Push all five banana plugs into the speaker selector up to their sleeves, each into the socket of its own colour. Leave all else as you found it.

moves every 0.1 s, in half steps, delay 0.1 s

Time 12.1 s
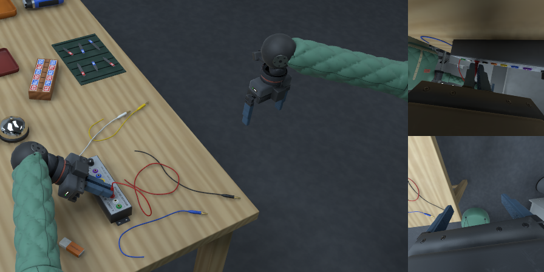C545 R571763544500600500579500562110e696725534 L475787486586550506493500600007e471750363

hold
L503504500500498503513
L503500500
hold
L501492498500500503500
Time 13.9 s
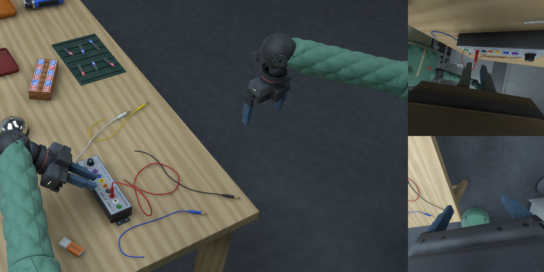C545 R571763544500600500579500562110e696725534 L465777485585552506492500600020e472745365

Re484508500 L513426503500504510500e509462527
L544424509498506516500
L573436514498506519500
L596456517500506520500
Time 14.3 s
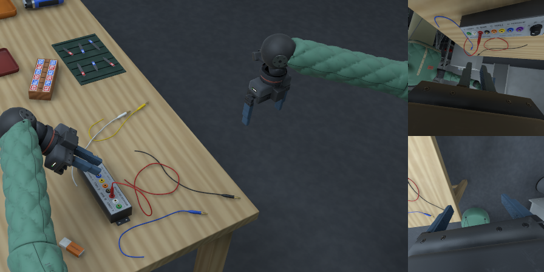C545 R571763544500600500579500562110e696725534 L470763486581558503495501600020e472736365

L603476518500506516500e506476515
L609494517499506514500
L606502517500504513500
L608510518500504513500
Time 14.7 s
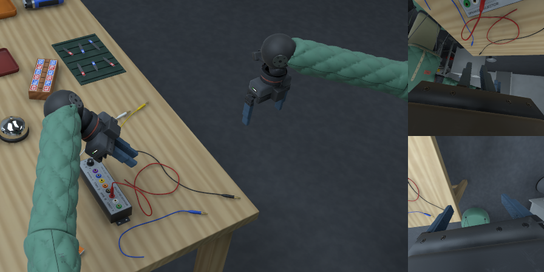C545 R571763544500600500579500562110e696725534 L492760490573568500500501600020e472730364

L606516517501504511500e509500530
L604522516501504511500e511496534
L607526516501504511503
L604532516500504513500
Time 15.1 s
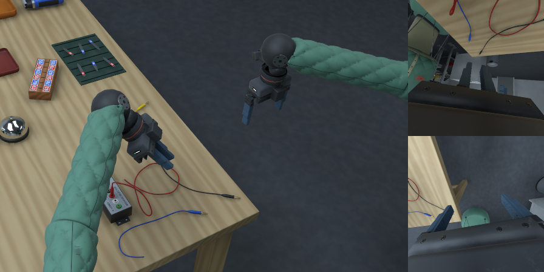C545 R571763544500600500579500562110e696725534 L514764494567574498503500600020e473728367

L600534515500504513500
L600540515500506513500e519504550
L596544514503506512500e521504554
L591550513502504514500e522506556
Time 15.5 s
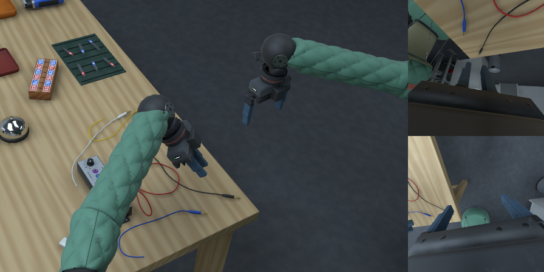C545 R571763544500600500579500562110e696725534 L535773497560580496506501600023e476727374

L587558512502504514500e522512553
L569560509502504514500e522512550
L546556506501504511500
L526542503
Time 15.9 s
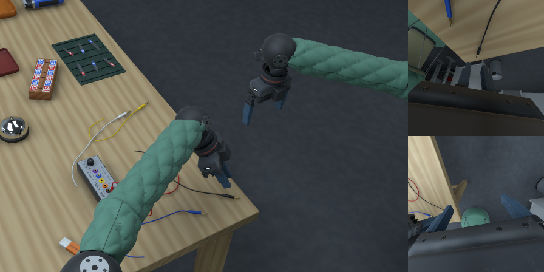C545 R571763544500600500579500562110e696725534 L551785500551586495510500600023e479727383

L511530499
L502512497502500501500
hold
hold
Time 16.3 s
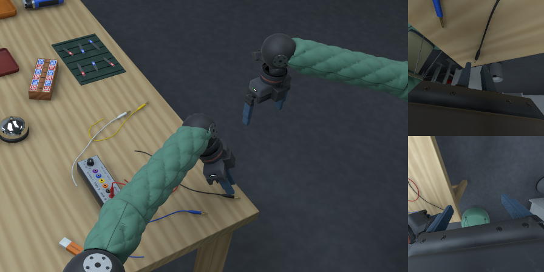C545 R571763544500600500579500562110e696725534 L553791500550587495510500599023e481730385

hold
hold
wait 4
L498498496
L497498495
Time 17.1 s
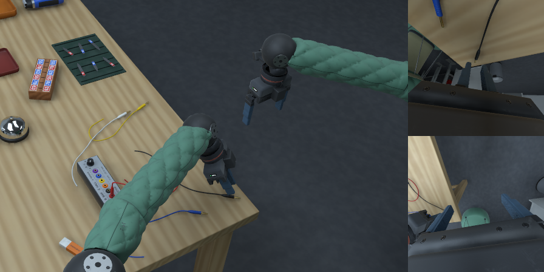C545 R571763544500600500579500562110e696726534 L553791500549587495510500599023e481729385

hold
hold
hold
L500510497
L498524496501502498500
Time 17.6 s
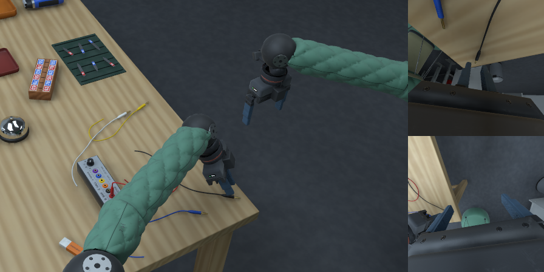C545 R571763544500600500579500562110e696726534 L553791500549587495510500599023e480730385

L498532496
L500528497
L501516498
L501508498
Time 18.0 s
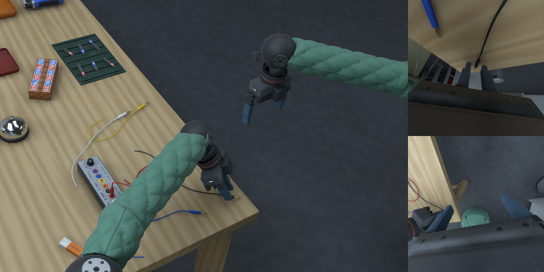C545 R571763544500600500579500562110e696726534 L553797500550586495511500599023e480733385

hold
hold
L500498497500500500477
hold
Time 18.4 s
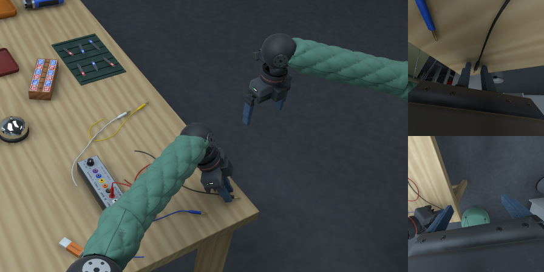C545 R571763544500600500579500562110e696726534 L553798500550586495511500599023e480734385

hold
hold
hold
hold
L497480498500498503500e505486509
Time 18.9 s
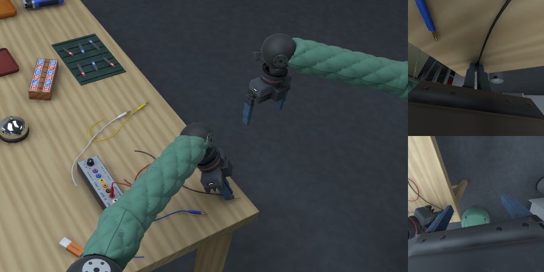C545 R571763544500600500579500562110e696726534 L553799500550586495511500599007e480734385

L494462498501496508500e505472507
L488450499502492517500e506456505
L481452498502488527500
L470454499501486534500
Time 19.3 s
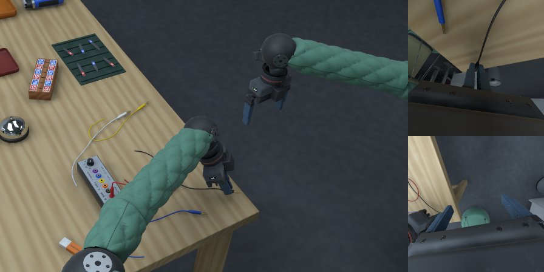C545 R571763544500600500579500562110e696725534 L551792500543590497507500600007e480728385

L464458500500484536500
L459464501500484536500
L452466500499484537500
L447468499498484539500
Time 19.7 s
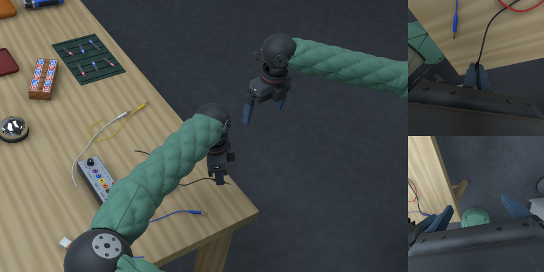C545 R571763544500600500579500562110e696725534 L543784501519598501496500600007e483713385

L443470498496484538500e526444518
L438474497496484538500e530448523
L436478498493484538500
L432482495493484538500
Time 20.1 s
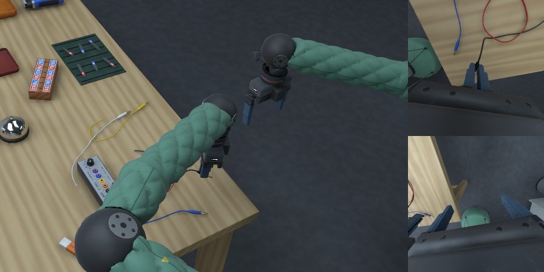C545 R571763544500600500579500562110e696725534 L531779501492600499484500599007e488699386

L430484496492484537500
L425486495492482537500
L425488492490482535500e530480533
L426490490490484535500e532482538
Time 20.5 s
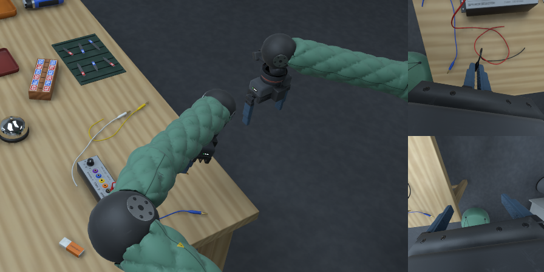C545 R571763544500600500579500562110e696725534 L516776500467594490471500596007e493691389

L425492489487484536500e532488540
L423498488486484537500
L424500486486484534500
L427502483484484533500
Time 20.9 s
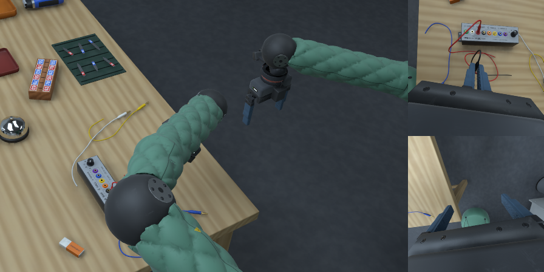C545 R571763544500600500579500562110e696725534 L500775499447582477460500592007e499686394

L426502480484484533500e527516549
L432506480481484534500e530518552
L435506476482484532500e528524552
L437510473483486528500
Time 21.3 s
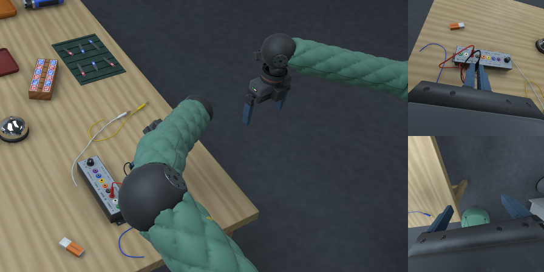C545 R571763544500600500579500562110e696725534 L485777495433563461450500586007e503686401

L439510470485490522500
L453510473492494514500
L468506480497496508500
L486502489
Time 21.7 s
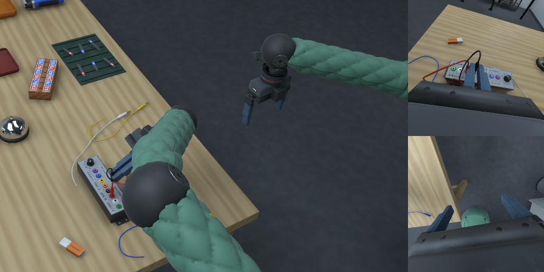C545 R571763544500600500579500562110e696725534 L474779490428551452444500583007e505689405

hold
hold
hold
hold
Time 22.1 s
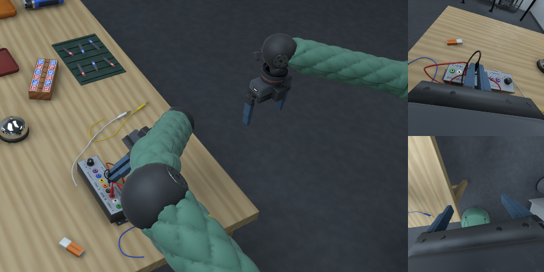C545 R571763545500600500579500562110e696725534 L473779490428550451443500582007e504690405

hold
hold
hold
L499506494499500502500
L498514493
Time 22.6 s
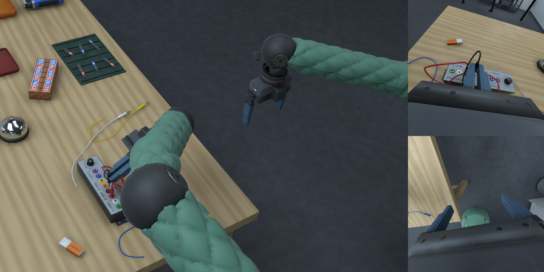C545 R571763544500600500579500562110e696725534 L473779490428550451443500582007e504690404

L497518495499500502500e507524523
L497512498
L500510497
L501510496
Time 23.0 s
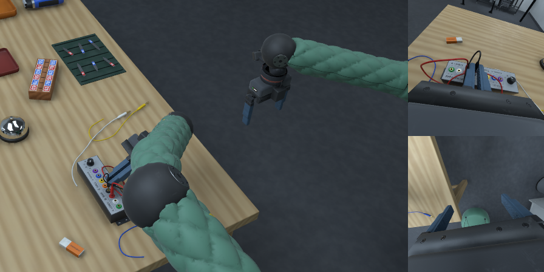C545 R571763544500600500579500562110e696725534 L473783490428549451443500582007e505691406

L499506494
hold
L498502496
hold
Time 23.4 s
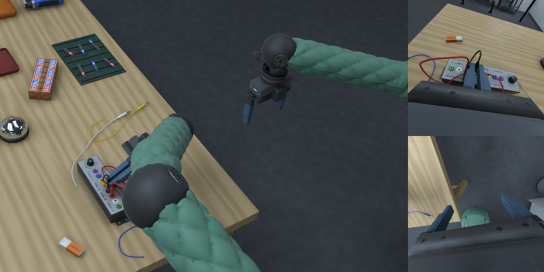C545 R571763544500600500579500562110e696725534 L473784489428548451444499583007e504692406

hold
L500506497
L501512496501500498500
L499514494502500497500
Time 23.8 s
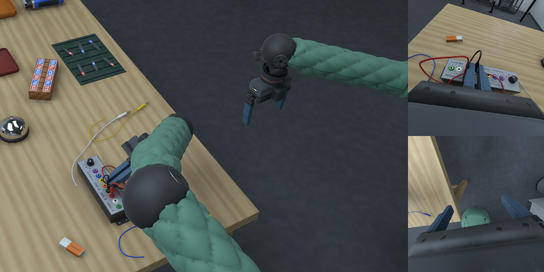C545 R571763544500600500579500562110e696725534 L473785490428549451443500582007e504692407

L499512494
L499516494
L500520497
L500518497501500496500
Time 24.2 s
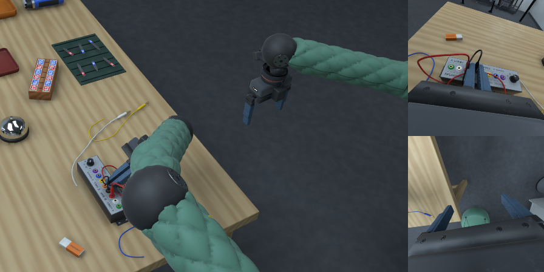C545 R571762544500600500579500562110e696725534 L473786489428549451444499583007e504693407

hold
hold
L499504494501500496510
L499500494501500496504
hold
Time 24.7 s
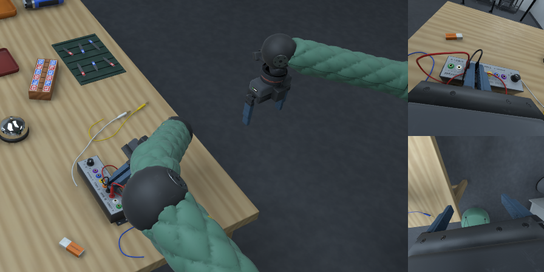C545 R571763544500600500579500562110e696725534 L473787490428549451443500582007e504694407

L504498495502500497500
L514494501
L524486511
L536470518e525504533
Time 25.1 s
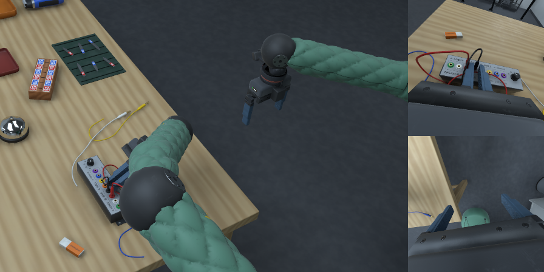C545 R571763544500600500579500562110e696725534 L474787490428550451444500583011e504694406

L535458520
L526460515
L514472508
L504486501
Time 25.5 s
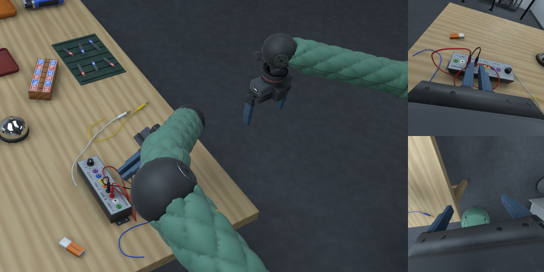C545 R571763544500600500579500562110e696725534 L480780494429550451444500583011e508691409

L501494498
hold
hold
L500496497
